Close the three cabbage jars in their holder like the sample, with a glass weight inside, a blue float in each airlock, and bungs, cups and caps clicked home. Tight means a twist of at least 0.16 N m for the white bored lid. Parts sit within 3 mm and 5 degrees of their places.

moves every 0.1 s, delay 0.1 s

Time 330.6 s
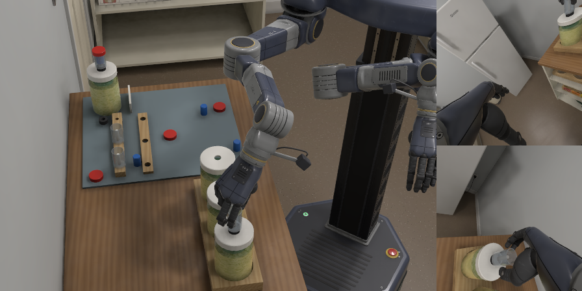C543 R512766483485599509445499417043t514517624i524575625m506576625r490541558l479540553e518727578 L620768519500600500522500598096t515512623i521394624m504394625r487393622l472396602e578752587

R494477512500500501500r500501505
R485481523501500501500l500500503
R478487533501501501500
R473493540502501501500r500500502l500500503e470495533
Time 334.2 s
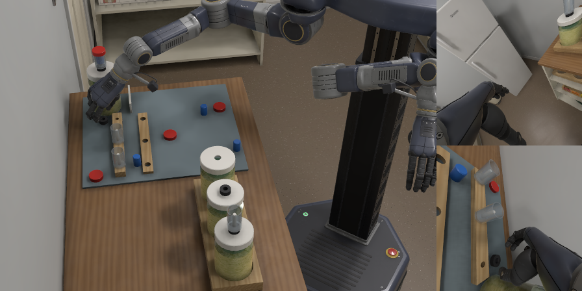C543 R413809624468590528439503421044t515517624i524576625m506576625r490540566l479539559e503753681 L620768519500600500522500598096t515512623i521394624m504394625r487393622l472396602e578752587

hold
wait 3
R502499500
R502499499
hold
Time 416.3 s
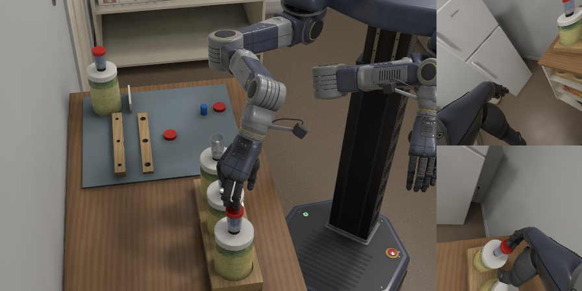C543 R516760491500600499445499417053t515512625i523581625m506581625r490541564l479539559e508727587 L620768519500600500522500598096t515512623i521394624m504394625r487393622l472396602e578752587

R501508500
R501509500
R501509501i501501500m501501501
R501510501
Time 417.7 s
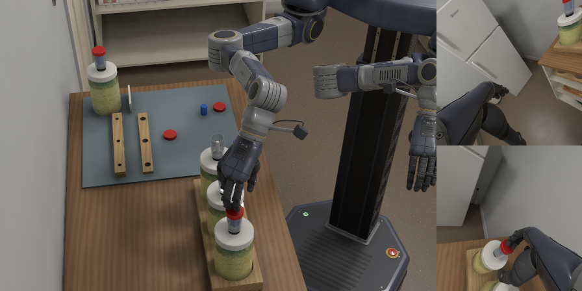C543 R516761491499600497445497417053t515512625i524580626m506580625r490540566l479539559e508728588 L620768520500600500522500598096t515512623i521394624m504394625r487393622l472396602e578752587

R502496500
R502491500i500501500
R502484501i499499500
R501480502m499499499e505487497
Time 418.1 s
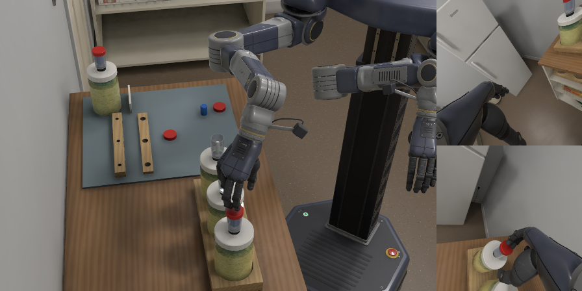C543 R516759491500600500445500417055t515512625i524582626m507582627r490540566l479539559e509727587 L620768519500600500522500598096t515512623i521394624m504394625r487393622l472396602e578752587

R502480502
R501483501
R501490500m500500499
hold
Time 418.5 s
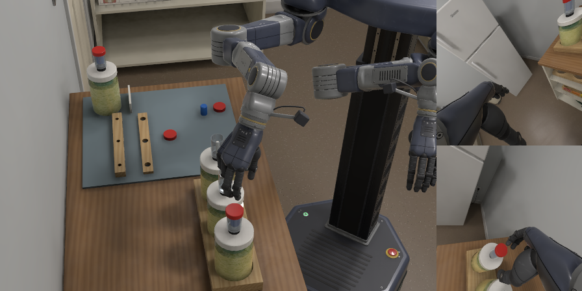C543 R516751491500600500445500417054t515512625i523581626m506581626r490540566l479539559e510722587 L620768519500600500522500598096t515512623i521394624m504394625r487393622l472396602e578752587

hold
hold
B500500499
B496504490
B489510474
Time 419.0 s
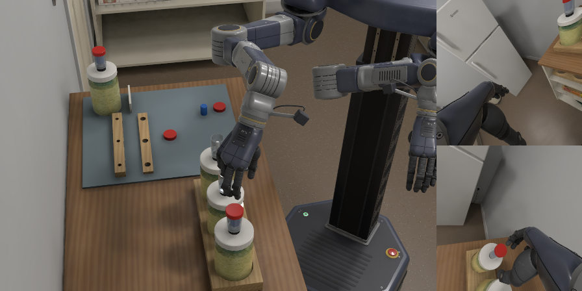C543 R516751491500600500445500417054t515512625i523581626m506581625r490540566l479539559e511722586 L620768519500600500522500597096t515512623i521394624m504394625r487393622l472396602e578752587

B482516457
B477520445
R504497503 B474522439
B475522440
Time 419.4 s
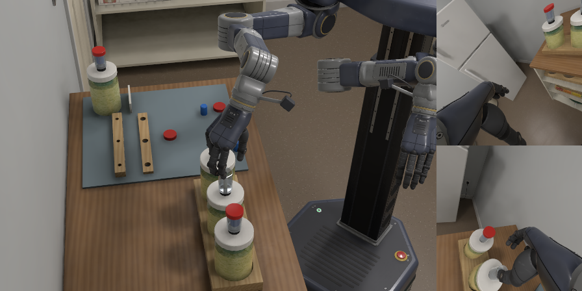C543 R509751510500600500433500425054t515512625i523581626m506581625r490540566l479539559e516722602 L616768523500600500536500593096t515512623i521394624m504394625r487393622l472396602e583752594

B479519447
B484514460
B491508478
hold
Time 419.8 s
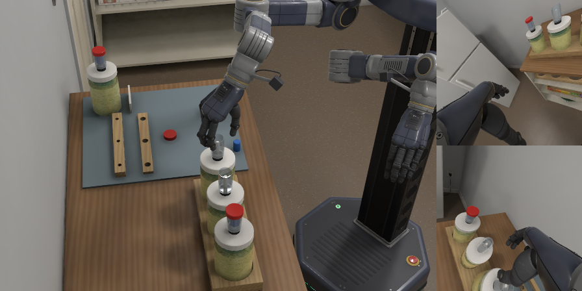C543 R505751530500600500423500436054t515512625i523581626m506581625r490540566l479539559e525722622 L612768527500600500549500587096t515512623i521394624m504394625r487393622l472396602e590752604

hold
hold
hold
hold
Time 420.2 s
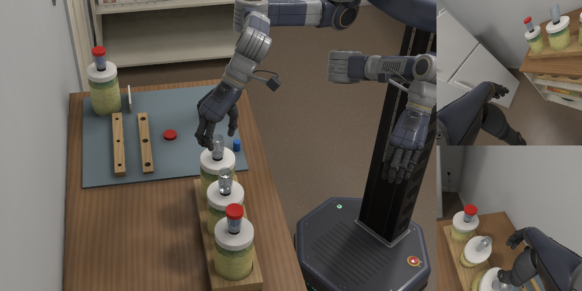C543 R504751530500600500423500436054t515512625i523581626m506581625r490540566l479539559e526722623 L611768527501600500549499587096t515512623i521394624m504394625r487393622l472396602e591752604

hold
hold
hold
R502493505500499500500t500504500i500496500m500496500
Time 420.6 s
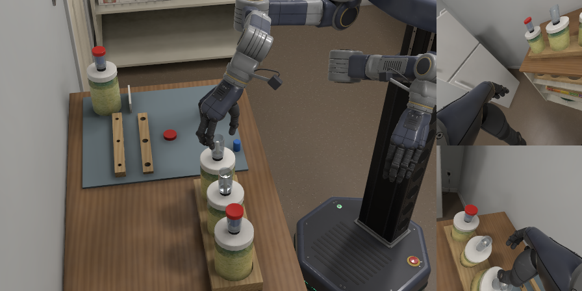C543 R504751530500600500423500436054t515512625i523581626m506581625r490540566l479539559e526722623 L612768527500600500549500587096t515512623i521394624m504394625r487393622l472396602e591752604

R503488511500498500500t500507500i500493500m500493500
R505491522500496500500i500497500m500497500r500500499
R507498533500493500500t500502500i500497500m500498500r500499500
R508507541500491500500t500504500i500495500m500495500
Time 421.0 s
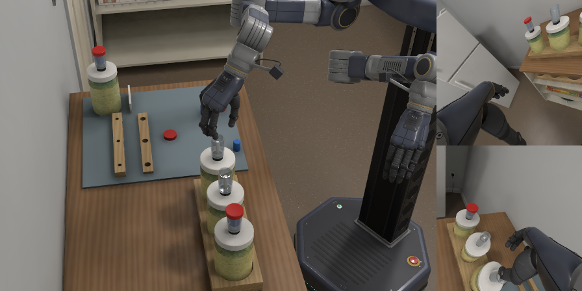C543 R506748536500600500426500432043t515518625i523576626m506576625r490540565l479539559e524721628 L612768527500600500549500587096t515512623i521394624m504394625r487393622l472396602e591752604

R509515546500491500500t500504500m500495500r500500501e485513547
R509521547500491500500i500498500m500499500e488516550
R510525546501490499500t500512498i500494499m500495499r500501498l500500498e492521548
R510527544501490499500t500501500i500499500m500499500r499500500l501500500e496524546
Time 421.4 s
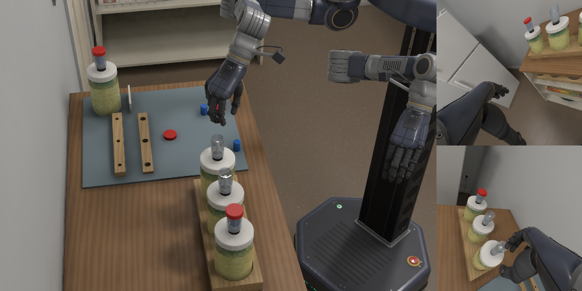C543 R509755556499600499436499423035t515522625i523571626m506572625r490540566l479539559e517727649 L612768527500600500549500587096t515512623i521394624m504394625r487393622l472396602e591752604

R510529542500491500500r500500501l500500501e500527545
R509531540500492500500r500500501e505529545
R508534539501492499500e508529543
R508536536501492499500e512529540
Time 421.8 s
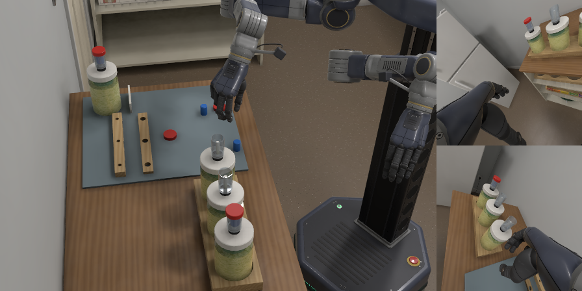C543 R512768575500600499447499415032t515523625i523570626m506571625r490540566l478539560e517739670 L612768527500600500549500587096t515512623i521394624m504394625r487393622l472396602e591752604

R508538534500492500500e516531539
R508540531500493500500e519531536
R507542528501494500500e521531532
R505542522501496500500e521529526
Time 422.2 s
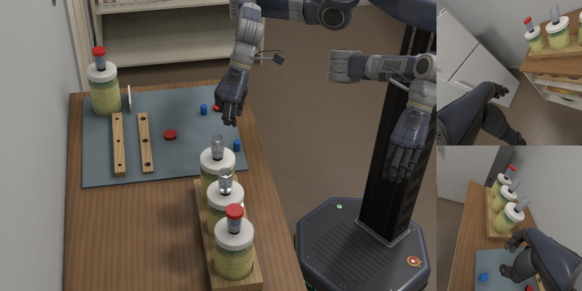C543 R515786589500600500457500410033t515523625i523570626m506571625r490540566l478539560e524752688 L612768527500600500549500587096t515512623i521394624m504394625r487393622l472396602e591752604

R504541516500497500500e520526519
R504535510500498500500e515519512
R503527505
R502517502500499500500
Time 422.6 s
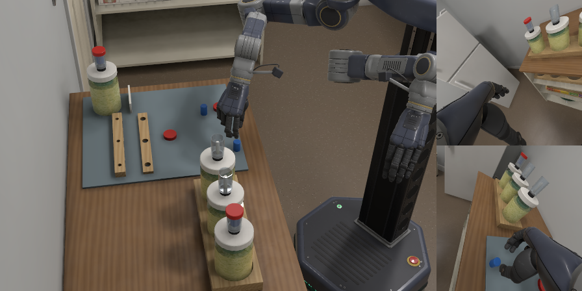C543 R516803596500600500461500408033t515523625i523570626m506571625r490540566l478539560e533763697 L612768527500600500549500587096t515512623i521394624m504394625r487393622l472396602e591752604

R501509501
R501504501
hold
R501500500
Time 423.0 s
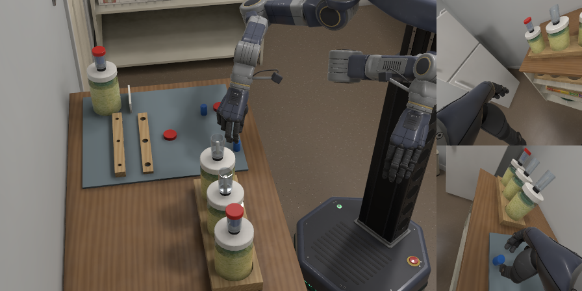C543 R516807596500600500462500408033t515523625i523570626m506571625r490540566l478539560e535766698 L612768527500600500549500587096t515512623i521394624m504394625r487393622l472396602e591752604

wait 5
R501499499
hold
hold
hold
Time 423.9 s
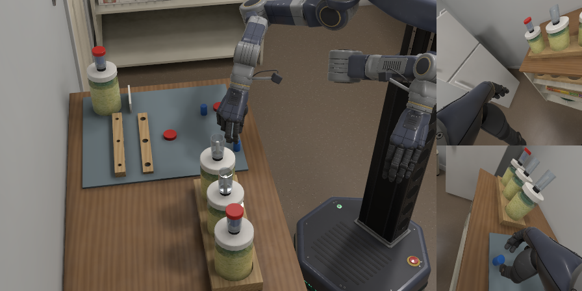C543 R516807596500600500462500408033t515523625i523570626m506571625r490540566l478539560e535766697 L612768527500600500549500587096t515512623i521394624m504394625r487393622l472396602e591752604

R502503500
R503507500501500500500
R502510500
R501511500
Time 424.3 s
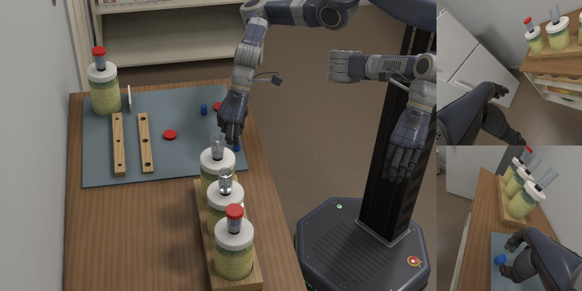C543 R517809596500600500462501408033t515523625i523570626m506571625r490540566l478539560e535767697 L612768527500600500549500587096t515512623i521394624m504394625r487393622l472396602e591752604

R501509500
R502505500
R502503500
hold
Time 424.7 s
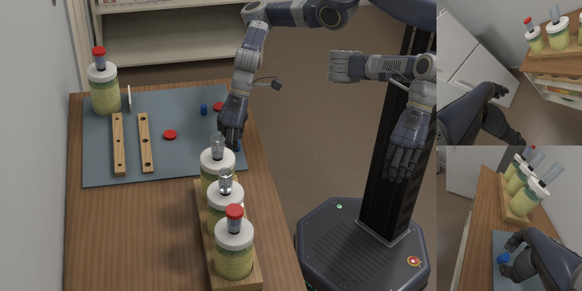C543 R517813596500600500462501408033t515523625i523570626m506571625r490540566l478539560e536769697 L612768527500600500549500587096t515512623i521394624m504394625r487393622l472396602e591752604

R501500500
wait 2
R501500500t500506500i500495500m500496500
R501501500i500494500m500495500
Rt500506500i500494500m500495500
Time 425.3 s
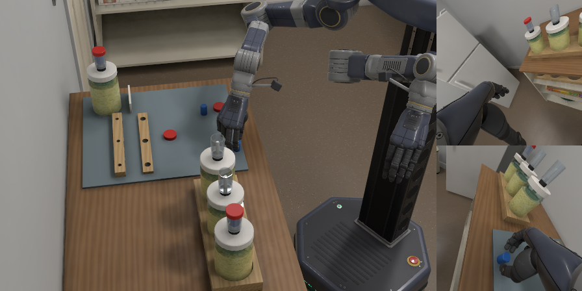C543 R516813596500600500462501408028t515526625i523568626m506569625r490540566l478539560e536770697 L612768527500600500549500587096t515512623i521394624m504394625r487393622l472396602e591752604

Rt500505500i500494500m500495500
Rt500505500i500494500m500495500
Rt500505500i500493500m500495500
Rt500500499i500499499m500495500
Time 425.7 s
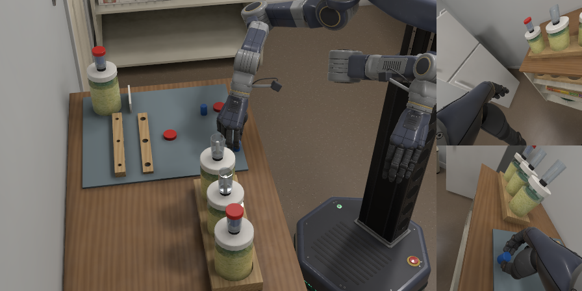C543 R516814596500600500462501408017t515530625i524562626m506562625r490540566l478539560e536770697 L612768527500600500549500587096t515512623i521394624m504394625r487393622l472396602e591752604

Rt500503499i500498499m500499500
R501496500t500509498i499495498m500499499r500500499l501500499
R501490500t501513497i499492498m500498498r500500497l501500497
R502481499t501511497m500497498
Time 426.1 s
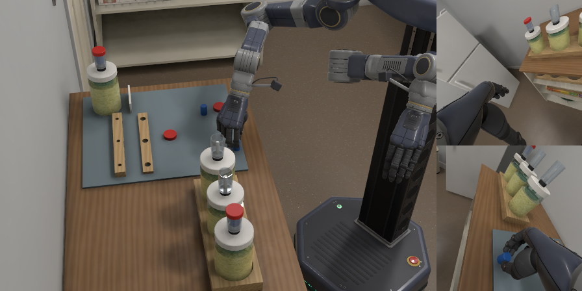C543 R516813596500600500462501408015t515531625i524561626m506561625r490540566l479539559e536770697 L612768527500600500549500587096t515512623i521394624m504394625r487393622l472396602e591752604

R501473497m500496498r500500497l501500497e490485497
R501464493r500500497l501500497e485479492
R500457488r500500497e481476487
R500454483e478472480
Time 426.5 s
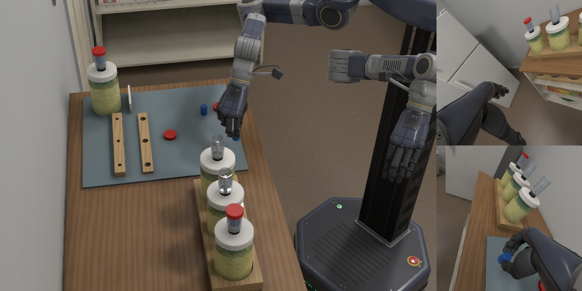C543 R516799594500600500462500408014t515532624i524560626m506561625r490540562l479539555e532763696 L612768527500600500549500587096t515512623i521394624m504394625r487393622l472396602e591752604

R499454478r500500497l500501498
R498456473
R498459469
R498461466r500501498l500501499e484473464
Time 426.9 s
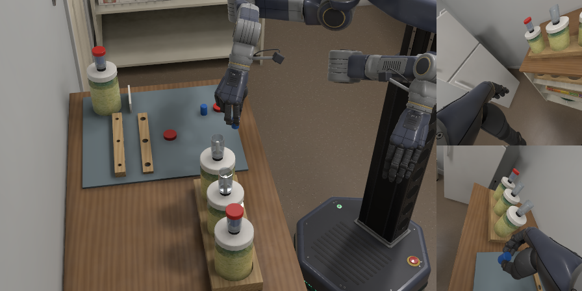C543 R515780583500600501462501408014t515532624i524560626m506561625r490540559l479540553e523751685 L612768527500600500549500587096t515512623i521394624m504394625r487393622l472396602e591752604

R497464463e487472461
R497467461e490474458
R497470459t502510498r499501499l500501499e494477458
R496472457
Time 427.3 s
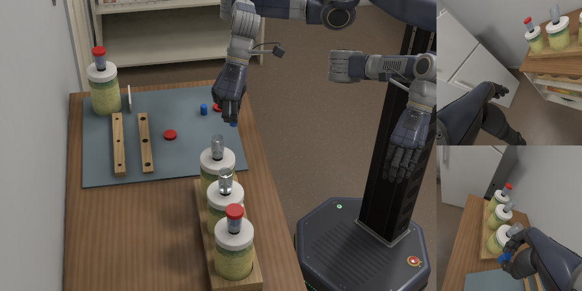C543 R513765567501600501462501408014t515532624i524560626m506561625r490541557l479541552e517739667 L612768527500600500549500587096t515512623i521394624m504394625r487393622l472396602e591752604

R496474455
R497478454t502512497m500496499r500502499
R496481453t502513496i498492497m500495498
R495484452
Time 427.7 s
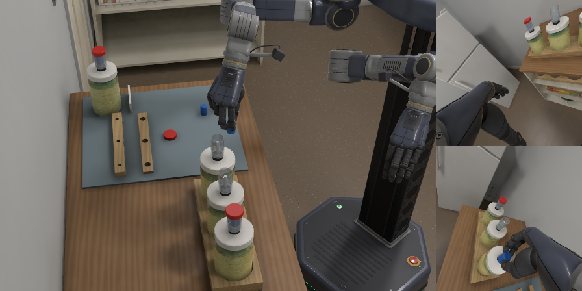C543 R511754547501600501462501408014t515532625i524560626m506561625r490543556l478542551e517731647 L612768527500600500549500587096t515512623i521394624m504394625r487393622l472396602e591752604

R495487452
R495492452e521488452
R496497454
R496503461
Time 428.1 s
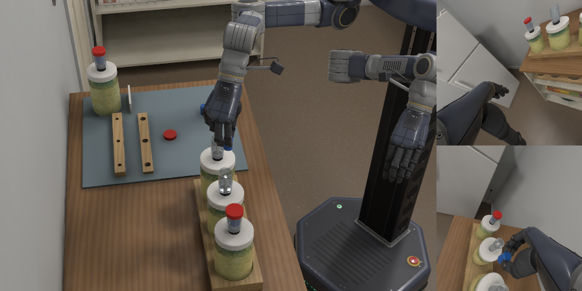C543 R508749525501600501462501407013t516532625i524560626m506561625r490543556l478542551e524725625 L612768527500600500549500587096t515512623i521394624m504394625r487393622l472396602e591752604

R497509471
R498510484
R499509495
R499506500t501511497i498492498m500496499
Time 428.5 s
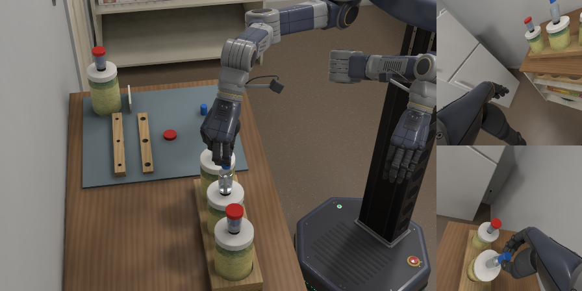C543 R507753514501600501462501408013t516532625i524560626m506561625r490543556l478542551e533724611 L612768527500600500549500587096t515512623i521394624m504394625r487393622l472396602e591752604

R500503501499501501500t501509497i499493498m500497499
hold
R501500500
hold
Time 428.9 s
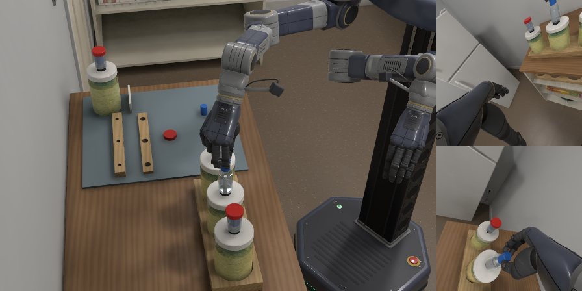C543 R507754514500600500461500408014t516532624i525560626m506561625r490543556l478542551e533726611 L612768527500600500549500587096t515512623i521394624m504394625r487393622l472396602e591752604

hold
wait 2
R501499502
hold
hold
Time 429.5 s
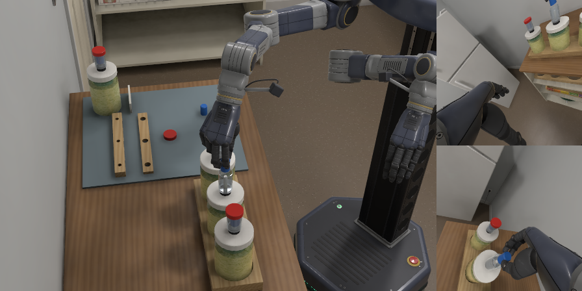C543 R507754514500600500461500408014t516532624i525560626m507561625r490543556l478542551e533726611 L612768527500600500549500587096t515512623i521394624m504394625r487393622l472396602e591752604

hold
R502503503497500499500t501509498i498494498r500500501
R502506504494500498500t501508498r500499501l500500501
R501509504t501507499i498495499m500498499r500499502l500499501
R501510502i499495499l501499502
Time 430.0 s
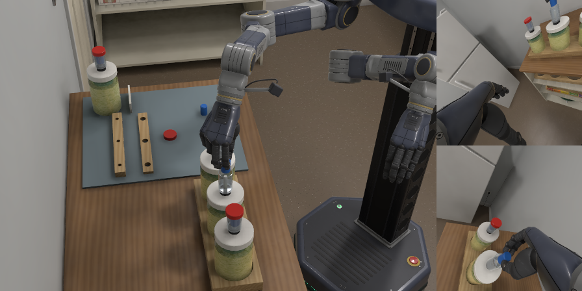C543 R507756514501600496461497408014t515531624i524560626m506561625r490543557l478542552e530728615 L612768527500600500549500587096t515512623i521394624m504394625r487393622l472396602e591752604

R502511501r500500502
R502510500t501507498
R502506500r500499501l500500501
R501502501r500499501
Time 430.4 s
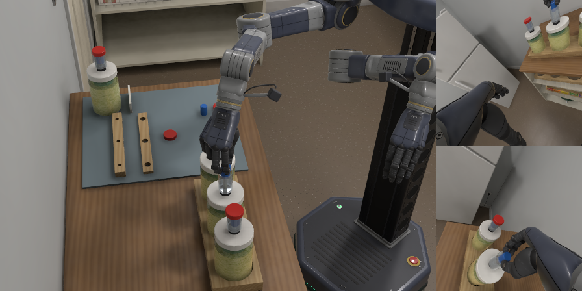C543 R507760515502600495461496408014t516531625i524560626m507561625r490542559l479541553e528731616 L612768527500600500549500587096t515512623i521394624m504394625r487393622l472396602e591752604

hold
hold
hold
Rt501505499i499496499m500499500
Rt500502500i500499500
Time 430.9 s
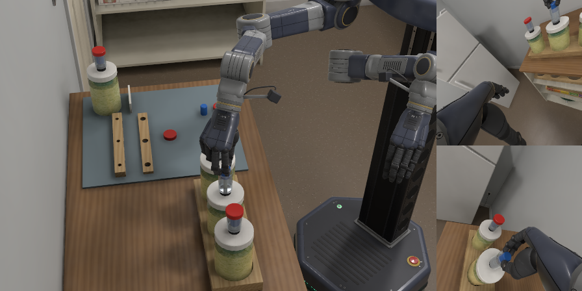C543 R507761515502600495461496408014t516531625i524560626m507561625r490541560l478541554e528732616 L612768527500600500549500587096t515512623i521394624m504394625r487393622l472396602e591752604

Rt500499500i500501500m500501500
Rt500498500i500502500m500502500
Rt500497500i500503500m500504500
Rt500496500i500504500m500505500
